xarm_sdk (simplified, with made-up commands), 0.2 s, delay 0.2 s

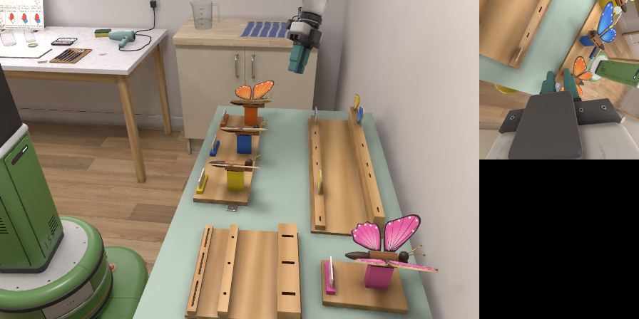R 770 218 199, -26 -43 -87, -70 -53 48, 20. Base. Camera 630 -910 638, -2 83 -56, 100 2 -2
arm.set_servo_cartesian([769.9, 218.1, 198.6, 151.2, -9.1, -47.8])
arm.set_gripper_position(178)
base.move(0.0, 0.0, 0.0)

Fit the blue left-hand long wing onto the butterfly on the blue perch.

arm.set_servo_cartesian([826.4, 187.4, 202.4, 161.7, -7.7, -63.8])
